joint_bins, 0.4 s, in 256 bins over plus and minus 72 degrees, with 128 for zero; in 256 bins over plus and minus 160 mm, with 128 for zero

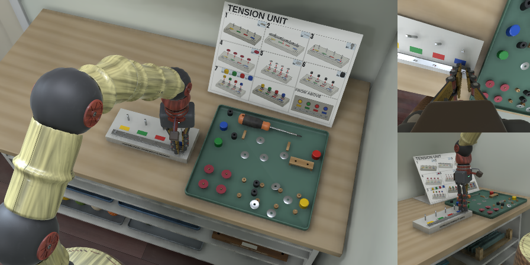R joints -9 9 33 95 1 42 -27, 553 87 54, 0 0 -100, 58 -81 -1, 11. Torso joints 141. Camera 35 -401 1153, 44 35 -83, 60 -80 -3

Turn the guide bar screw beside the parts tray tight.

129 128 128 128 128 128 212 13 128
